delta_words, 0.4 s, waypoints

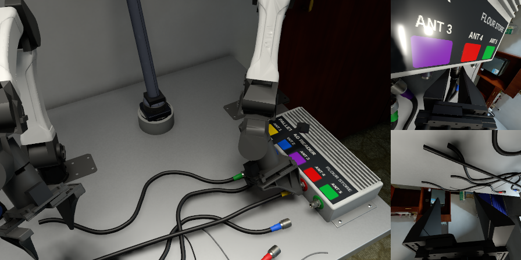R -254 620 346, 46 79 -41, 57 9 82, 75. L 234 713 527, 39 80 -46, 37 -59 -71, 23. Camera 747, 0 70 71, 100 0 0

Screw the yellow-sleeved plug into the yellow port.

R right 0 L right 1 up 1 near 2 tipleft 1 open 1
